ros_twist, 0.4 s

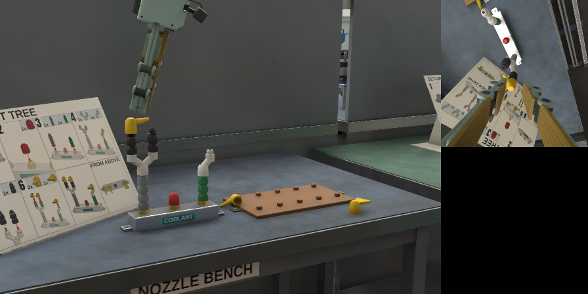R 477 997 1096, 19 20 -96, -84 54 -5, 37. Base. Camera -731 1467 1263, 86 -47 -21, -48 -88 1

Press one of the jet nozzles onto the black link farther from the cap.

twist: {linear: {x: 0.032, y: -0.012, z: 0.003}, angular: {x: 0.26, y: -0.02, z: 0.60}}
gripper: {position: 0.037}
cmd_vel: {linear: {x: 0.000, y: 0.000}, angular: {z: 0.000}}
